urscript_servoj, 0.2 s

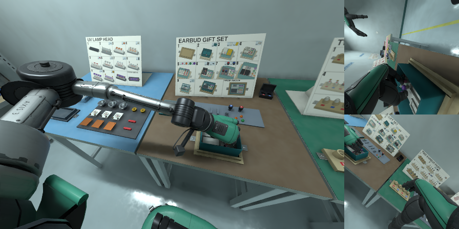R joints 92 135 -57 132 120 -68 -10, 302 -422 235, 0 0 -100, 98 21 0, 96, tips 15 -12 123, 21 106 124, 4 106 125, -13 107 122, -28 104 102. L joints 104 45 -108 126 52 -27 -12, 451 -38 49, 58 -18 -79, 22 97 -7, 9, tips 15 -30 124, 15 -63 126, 7 -44 74, -10 -40 65, -21 -39 59. Torso joints 179. Base. Camera 171 32 423, 62 30 -72, 36 -93 -8
servoj([1.6095, 2.3505, -0.9900, 2.3100, 2.0878, -1.1815, -0.1768]) # right
rq_move(0) # right
set_thumb([0.015, -0.012, 0.123]) # right
set_index([0.021, 0.106, 0.124]) # right
set_middle([0.004, 0.106, 0.125]) # right
set_ring([-0.013, 0.107, 0.122]) # right
set_little([-0.028, 0.104, 0.102]) # right
servoj([1.8146, 0.7820, -1.8785, 2.1905, 0.9013, -0.4641, -0.2096]) # left
rq_move(232) # left
set_thumb([0.015, -0.030, 0.124]) # left
set_index([0.015, -0.063, 0.126]) # left
set_middle([0.007, -0.044, 0.074]) # left
set_ring([-0.010, -0.040, 0.065]) # left
set_little([-0.021, -0.039, 0.059]) # left
set_torso([0.179])
set_base([0.000, 0.000, 0.0000])

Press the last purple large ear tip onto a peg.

servoj([1.7804, 0.8015, -1.8729, 2.1846, 0.8741, -0.4201, -0.2063]) # left
set_middle([0.006, -0.044, 0.074]) # left
set_ring([-0.010, -0.040, 0.066]) # left
set_base([0.000, 0.000, -0.0001])
